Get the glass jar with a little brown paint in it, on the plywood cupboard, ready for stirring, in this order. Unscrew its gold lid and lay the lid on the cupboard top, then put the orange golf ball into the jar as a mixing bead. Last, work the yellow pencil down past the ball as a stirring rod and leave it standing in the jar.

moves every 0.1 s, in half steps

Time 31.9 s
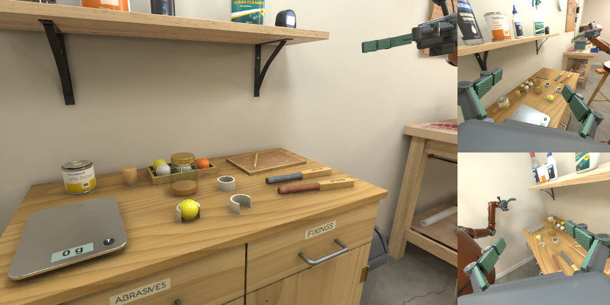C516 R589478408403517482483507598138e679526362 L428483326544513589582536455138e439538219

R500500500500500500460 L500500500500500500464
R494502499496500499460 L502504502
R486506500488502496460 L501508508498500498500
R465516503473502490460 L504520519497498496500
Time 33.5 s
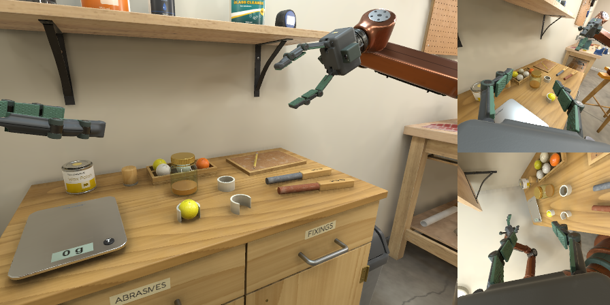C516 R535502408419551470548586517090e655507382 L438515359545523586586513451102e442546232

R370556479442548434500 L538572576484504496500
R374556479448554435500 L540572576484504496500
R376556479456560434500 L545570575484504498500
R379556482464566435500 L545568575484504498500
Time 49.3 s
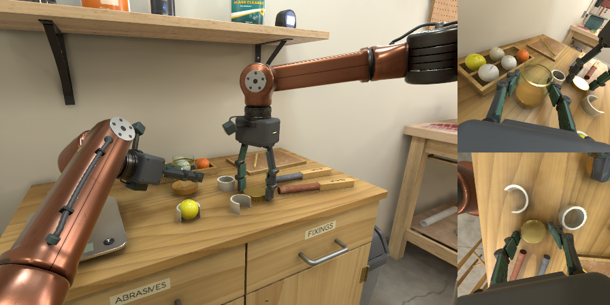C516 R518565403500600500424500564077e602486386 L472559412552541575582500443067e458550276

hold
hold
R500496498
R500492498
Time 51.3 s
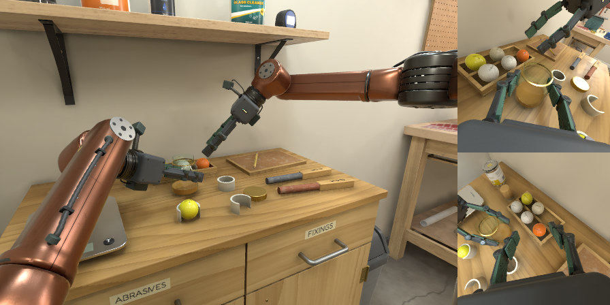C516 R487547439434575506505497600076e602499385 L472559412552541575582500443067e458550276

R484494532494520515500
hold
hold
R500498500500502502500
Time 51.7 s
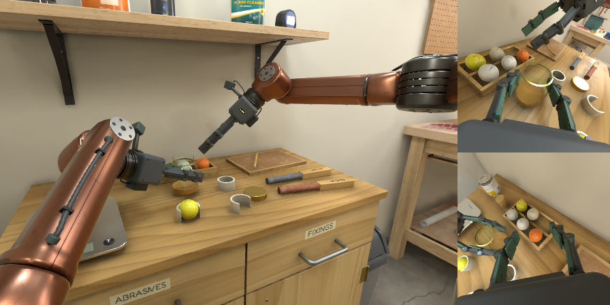C516 R485546443430571509513500599076e601501384 L472559412552541575582500443067e458550276

hold
hold
R498504498500500500481
R496512497
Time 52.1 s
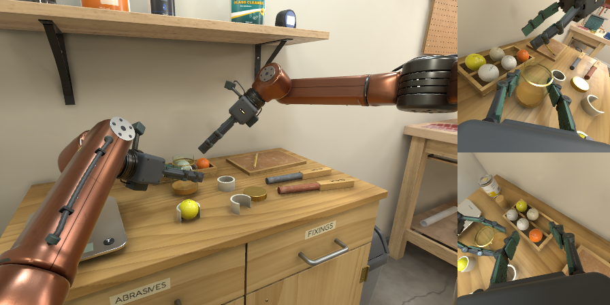C516 R485546443430571509514500599075e601501384 L472559412552541575582500443067e458550276

R492528497
R490540497
R490546497
R490546499
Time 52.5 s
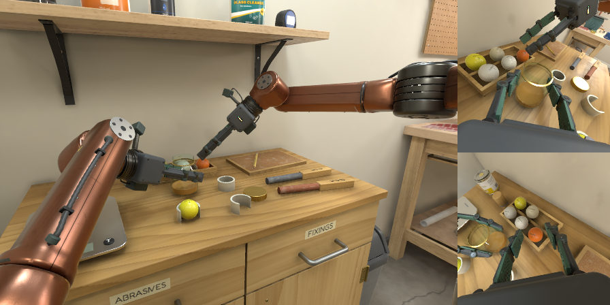C516 R484551443430571509514501599058e599504383 L472559412552541575582500443067e458550276

R492538499
R492530499
R496520499
R496514499
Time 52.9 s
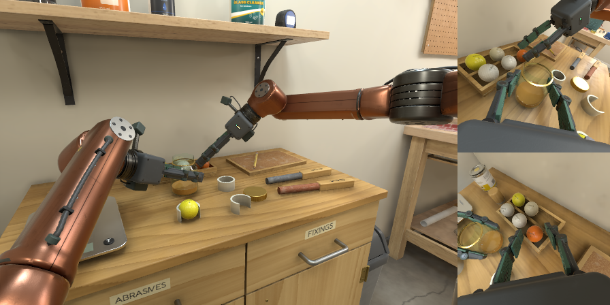C516 R482557443430571509514501599058e596507381 L472559412552541575582500443067e458550276

hold
hold
hold
hold
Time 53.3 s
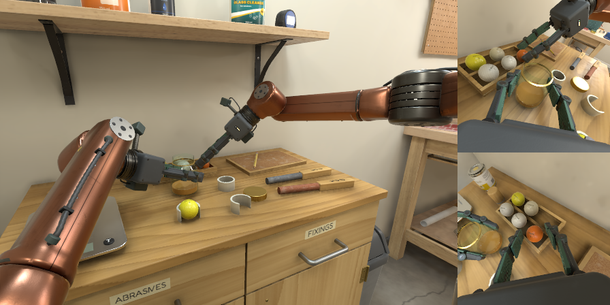C516 R482558443430571509514500599058e595507381 L472559412552541575582500443067e458550276

R502500498502500500460
R502500498502500500460
R502500498500500500460
R500498500500500500460
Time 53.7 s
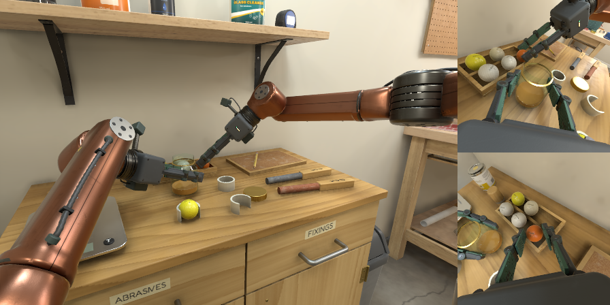C516 R482558443430571510514500599042e596507381 L472559412552541575582500443067e458550276

R500498500500500500460
R500498500500500500490
R500498500500500500490
R500498500500500500490
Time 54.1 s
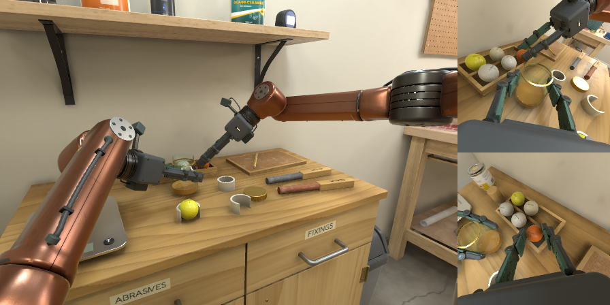C516 R482558443430571510514500599041e596507381 L472559412552541575582500443067e458550276

hold
hold
R502496498
R502490498
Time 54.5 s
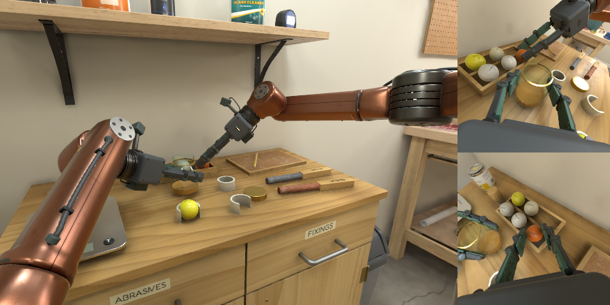C516 R482558443430571510514500599040e596507381 L472559412552541575582500443067e458550276

R502480498
R504468499
R503456496500502500500
R501444490
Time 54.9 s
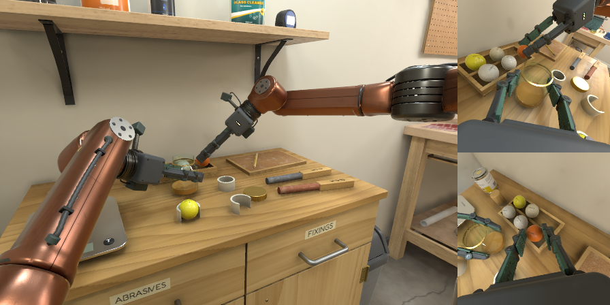C516 R483554443430571510514500599040e597505382 L472559412552541575582500443067e458550276

R496436481500506498500
R492432469500508498500
R486434454499514496500
R480434439498518498500
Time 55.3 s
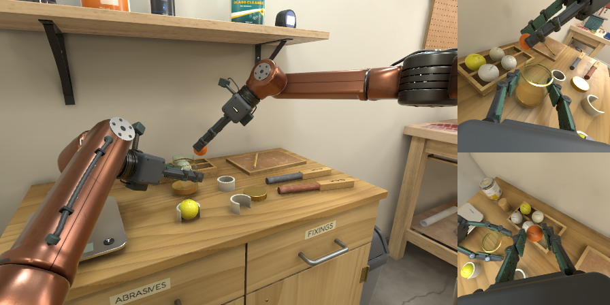C516 R481543438432572514520499598040e601498385 L472559412552541575582500443067e458550276

R476436424500522498500
R473438412500522500500
R474446406500522502500
R476460404498520502500
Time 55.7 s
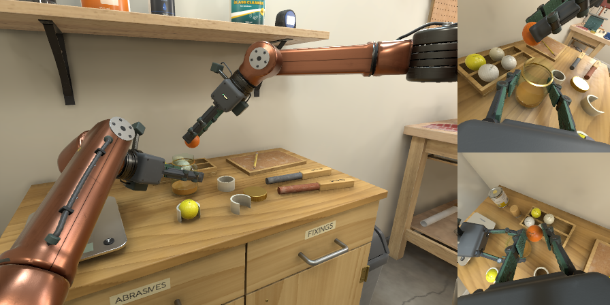C516 R477534424434571523532499595040e604486386 L472559411552541575582500443067e458550276

R478476408498514502500
R480490421498510502500
R484500437
R488504454
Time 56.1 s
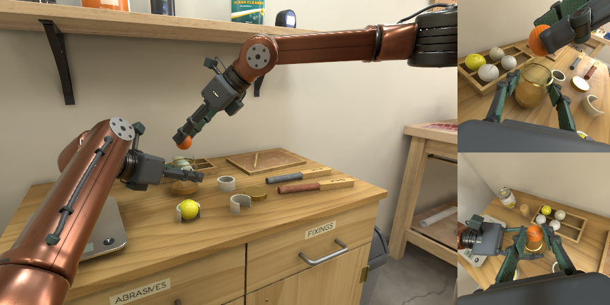C516 R474532413434571527537500593040e603479386 L472559411552541575582500443067e458550276

R492504471
hold
hold
hold
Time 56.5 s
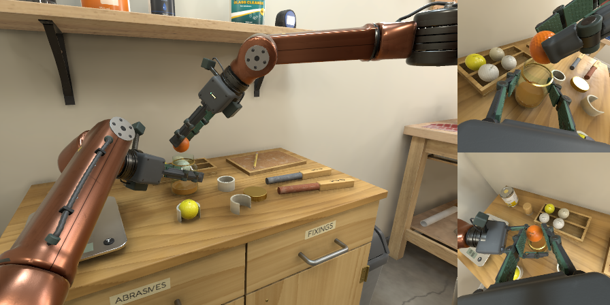C516 R473533410435571526538500593040e602478386 L472559412552541575582500443067e458550276

hold
R502504498
R502510498
R502520498
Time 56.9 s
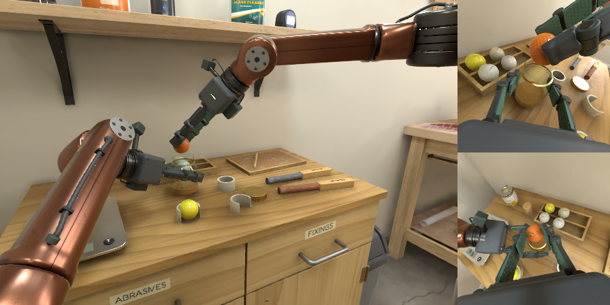C516 R473534409435571526538500593040e602479386 L472559411552541575582500443067e458550276

R502526498
R500528498
R500528498
R500522500
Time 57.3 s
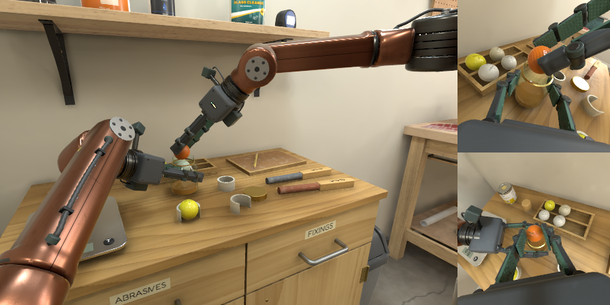C516 R473538409435571526538500593040e602481386 L472559411552541575582500443067e458550276

R502516500
hold
hold
R500500498
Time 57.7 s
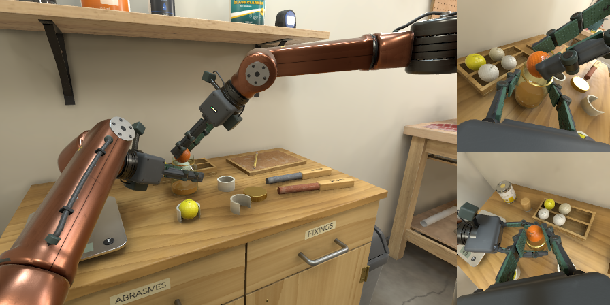C516 R473540409435571526538500593040e602482386 L472559412552541575582500443067e458550276

hold
hold
hold
R500498498500500500515
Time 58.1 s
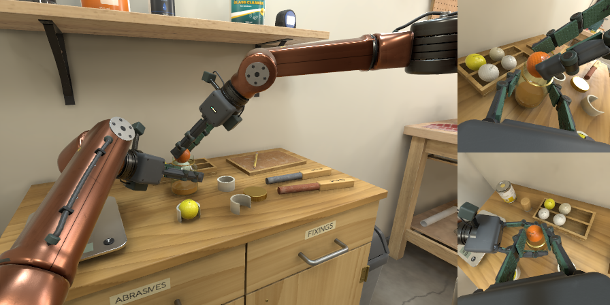C516 R473540409435571526538500593040e602482386 L472559412552541575582500443067e458550276

hold
hold
hold
hold
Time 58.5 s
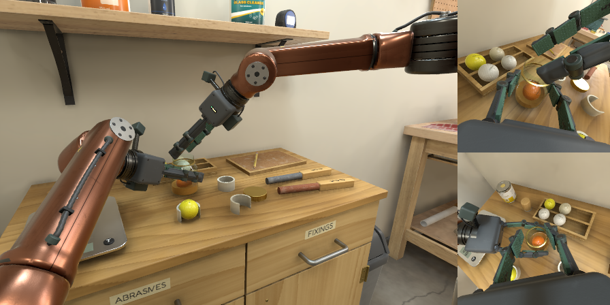C516 R473540409435571526538500593056e602482386 L472559412552541575582500443067e458550276

hold
hold
R500494500
R502488500
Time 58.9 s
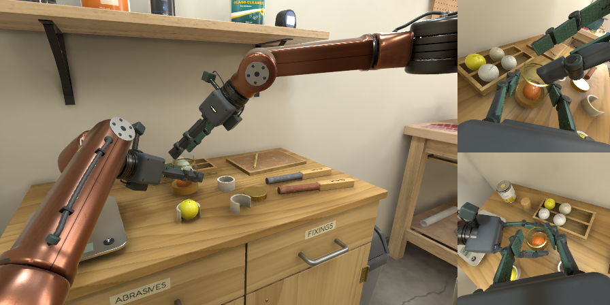C516 R473540409435571526538500593056e602482386 L472559412552541575582500443067e458550276

R505476505500504500500
R515470510498510498500
R527468522495520493500
R542472534491530489500
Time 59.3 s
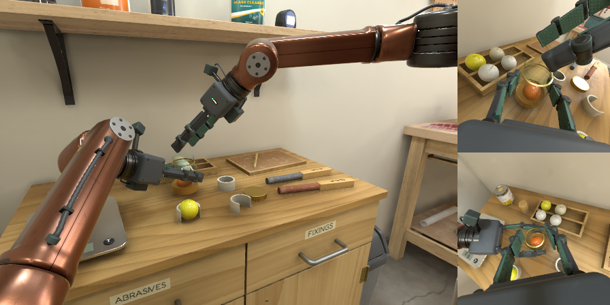C516 R475535411438572529543501590056e603479386 L472559412552541575582500443067e458550276

R558482548488544486500
R573492560486556484500
R584504568488564484500
R589514572492570485500
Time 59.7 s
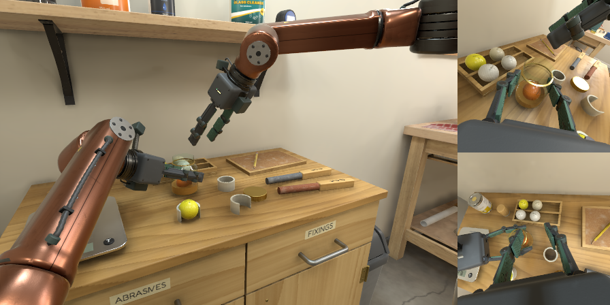C516 R486534421454579540568503573056e603473385 L472559412552541575582500443067e458550276

R591520575496572487500
R595528575499574490500
R595532575505574493500
R597536575511576495500
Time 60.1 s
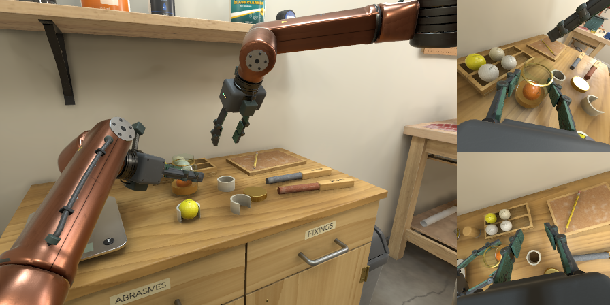C516 R501539433477581554591499541056e601470384 L472559412552541575582500443067e458550276

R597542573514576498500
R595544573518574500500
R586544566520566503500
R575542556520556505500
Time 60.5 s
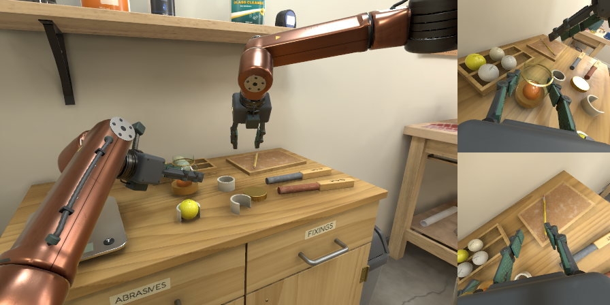C516 R516546444500576565600498502056e598471384 L472559412552541575582500443067e458550276

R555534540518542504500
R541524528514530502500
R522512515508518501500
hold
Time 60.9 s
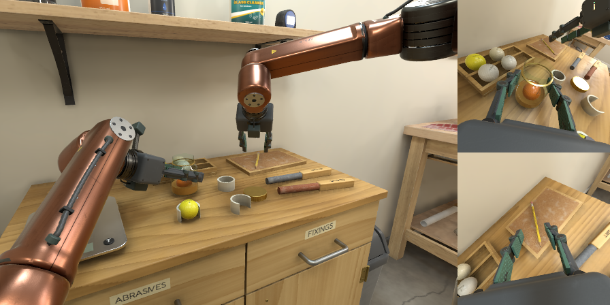C516 R522549449510571570599500486056e596474383 L472559412552541575582500443067e458550276

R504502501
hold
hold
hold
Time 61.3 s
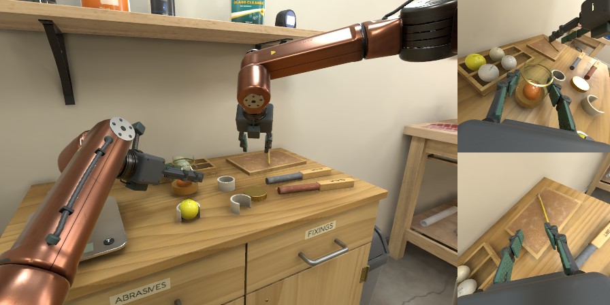C516 R522550449511571570599500485056e595475383 L472559412552541575582500443067e458550276

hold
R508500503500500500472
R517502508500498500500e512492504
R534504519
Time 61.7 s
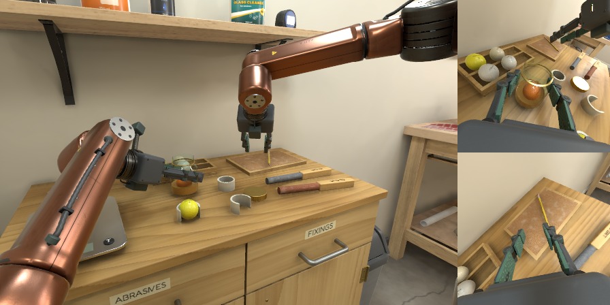C516 R524550450511571570599500485043e596475383 L472559411552541575582500443067e458550276

R547508528500496500500
R556512534
R558520538500496500500
R550528535
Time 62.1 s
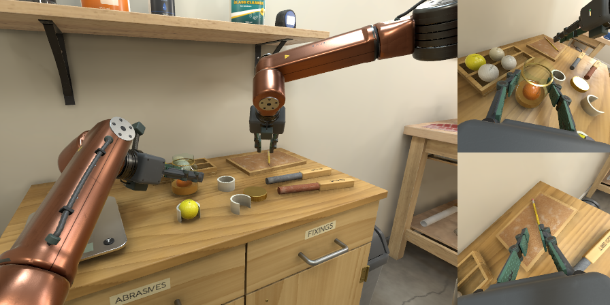C516 R531552454510571570599500487027e603474385 L472559412552541575582500443067e458550276

R538536529
R521538521
R512538516
R503534506
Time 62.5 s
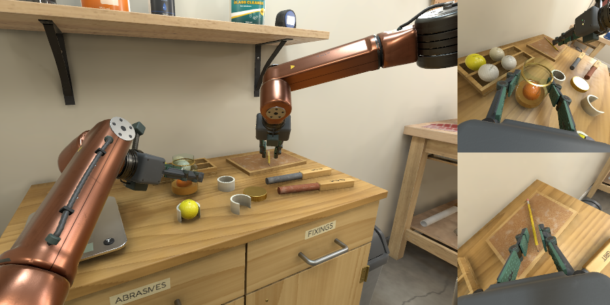C516 R536559459509571570599500487028e606477386 L472559412552541575582500443067e458550276

R502526502
R502518500
R502512500
hold
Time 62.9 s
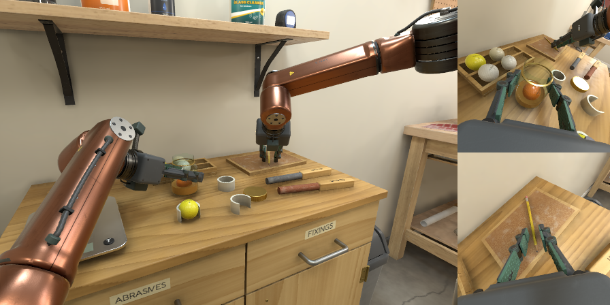C516 R536562459509571570599500487028e605480386 L472559412552541575582500443067e458550276

hold
hold
R500500498500500500472
hold
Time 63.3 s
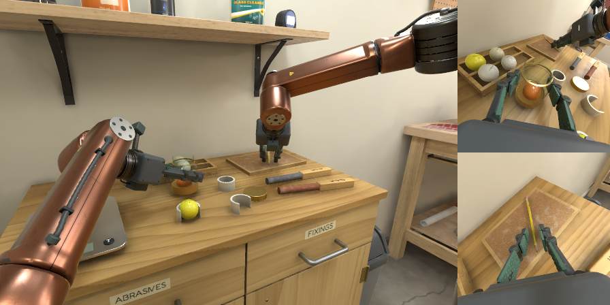C516 R536562459509571570599500487026e605480386 L472559412552541575582500443067e458550276

hold
hold
R500500500
hold
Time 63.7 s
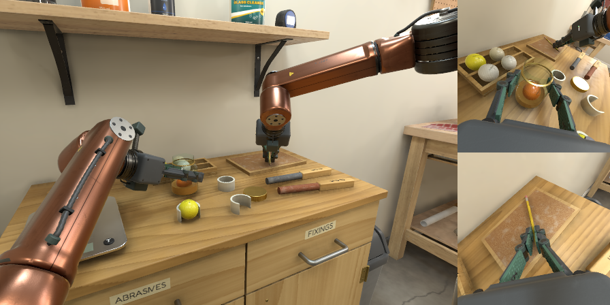C516 R536562459509571570599500487007e605480386 L472559412552541575582500443067e458550276

hold
hold
hold
hold
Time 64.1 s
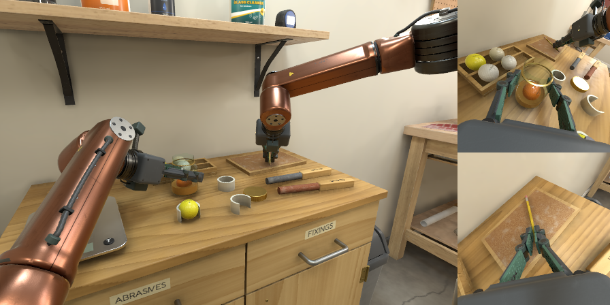C516 R536562459509571570599500487006e605480386 L472559411552541575582500443067e458550276

R500496500
R500490500
R500480498
R498468498500500502500
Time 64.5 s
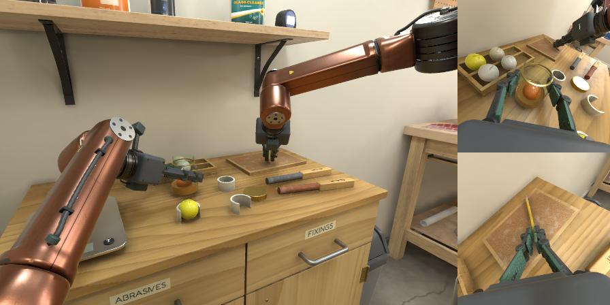C516 R536560459509571570599500487006e605479386 L472559412552541575582500443067e458550276

R493456491497504508500
R484448486494510517500
R469444474486518530500
R455444460480526542500
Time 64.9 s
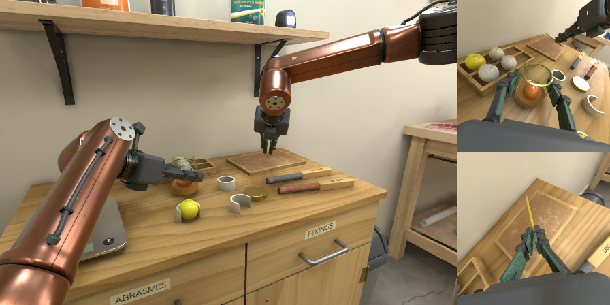C516 R533553457506574567598509481006e607476386 L472559412552541575582500443067e458550276

R440446450475532553500
R433448443470538561500
R428446438465542564500
R426444436463544566500
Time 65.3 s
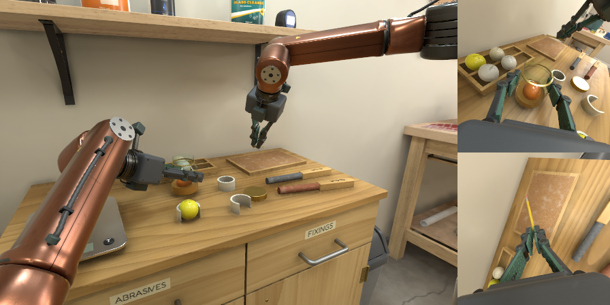C516 R522544448492584554584534458006e609475387 L472559412552541575582500443067e458550276

R424440435459544563500
R424438435457544563500
R426436438456546561500
R426434438454546558500e506504501
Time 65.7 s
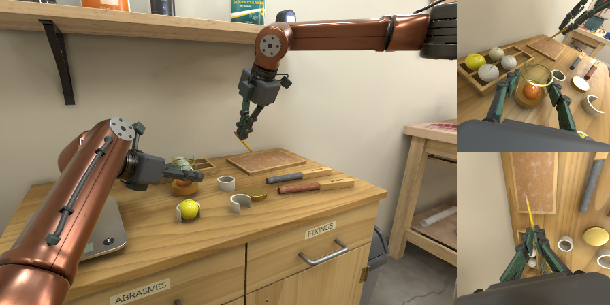C516 R510535437474589538556546431006e610476387 L472559412552541575582500443067e458550276

R428428438452546556500
R428424438450544554500
R430420438447544553500
R431420440445542551500
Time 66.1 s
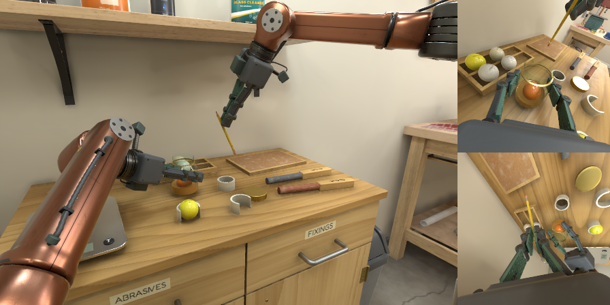C516 R498523428455587522523535409006e610476387 L472559411552541575582500443067e458550276

R433418443443542549500
R433418443443538547500
R435424443446534541500
R435434443453530536500
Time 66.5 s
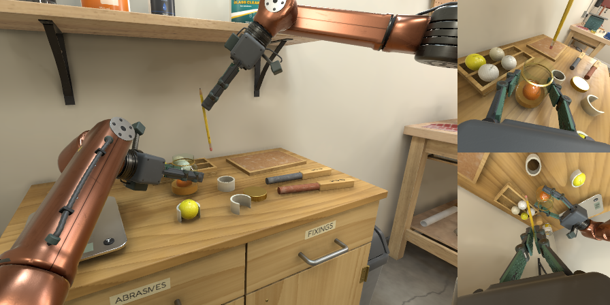C516 R489512420440579510499511401006e609479387 L472559412552541575582500443067e458550276

R439452445462522527500
R442472448475514519500
R451488455487508510500
R464498467
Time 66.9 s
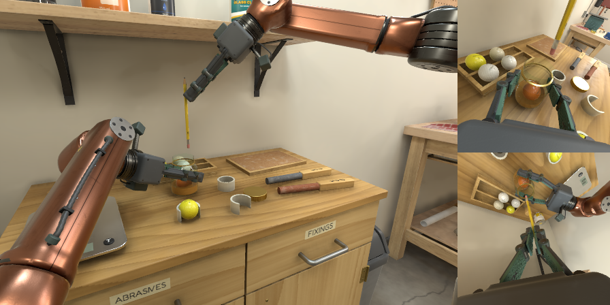C516 R479506412431572503488493401006e606480386 L472559412552541575582500443067e458550276

R479500479
R489502489500500502500
hold
hold
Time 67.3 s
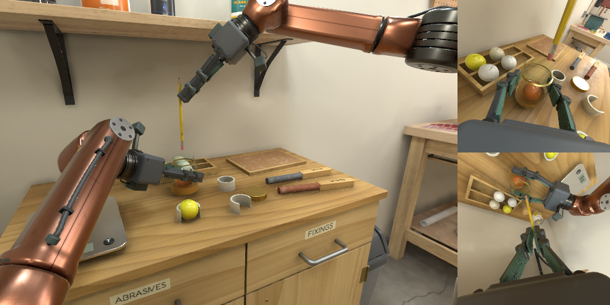C516 R476506409430571503487493401006e604480386 L472559412552541575582500443067e458550276

hold
hold
hold
R502506500
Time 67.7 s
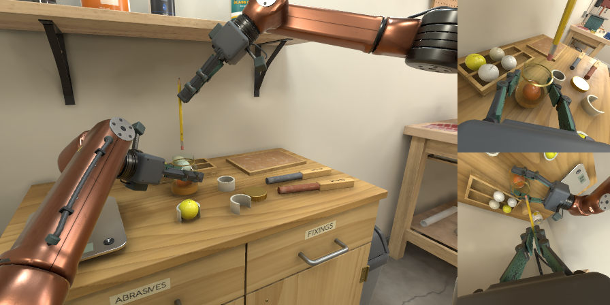C516 R476506409430571503488492401006e604481386 L472559412552541575582500443067e458550276

R502516498
R501532496
R501548494
R501562494
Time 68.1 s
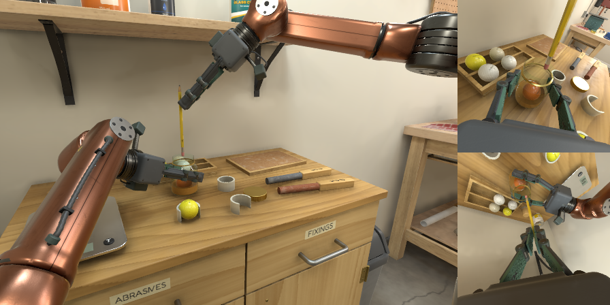C516 R476512409430571503487492401006e605483386 L472559412552541575582500443067e458550276

R501570492
R501570494
R501566494
R501558494
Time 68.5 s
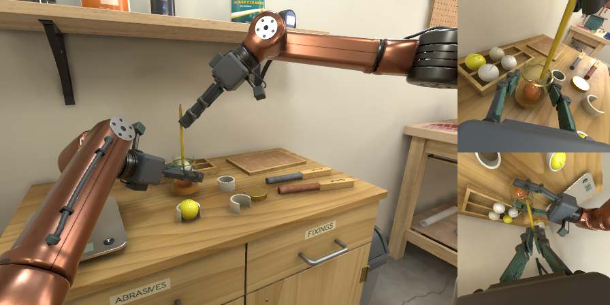C516 R476523408430571503488492401006e606489387 L472559412552541575582500443067e458550276

R501550494
R503542496
R503538496
R500536498
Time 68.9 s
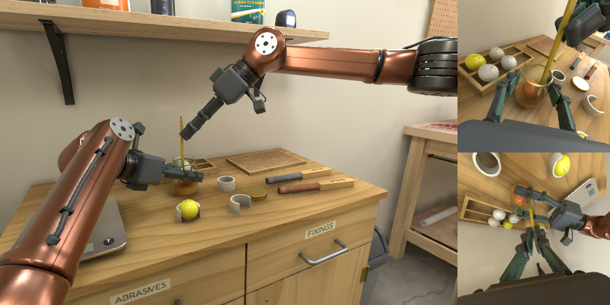C516 R476529407430571503488492401006e607493387 L472559412552541575582500443067e458551276

R501530496
R501528496
R501526496
R501520496
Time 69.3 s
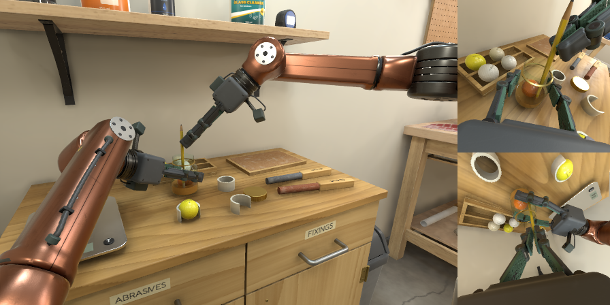C516 R476534407430571503488492401006e607495386 L472559412552541575582500443067e458550276

R501514496
hold
hold
R502502500
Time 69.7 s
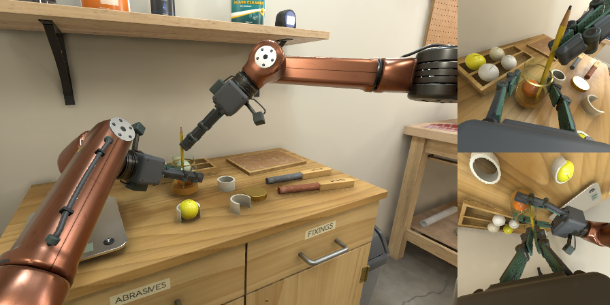C516 R476535407430571503488493401006e607496386 L472559411552541575582500443067e458551276

hold
hold
hold
hold
